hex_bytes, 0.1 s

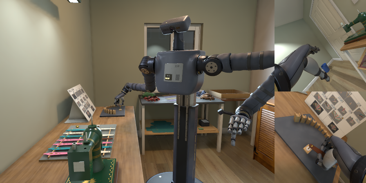R -186 414 1706, -1 100 0, -92 -1 -38, 6, tips 18 32 106, 18 61 108, 7 44 70, -10 41 62, -21 39 57. L 394 306 690, -43 70 -57, 42 72 56, 96, tips 15 12 123, 21 -106 124, 4 -106 125, -13 -107 122, -28 -104 102. Base. Camera 459, 0 16 99, 100 1 0

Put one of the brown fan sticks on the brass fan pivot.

800800805800800800F64800800800800800800800800800800800800800800800800800800800800800000800800800800800800800800800800800800800800800800800800
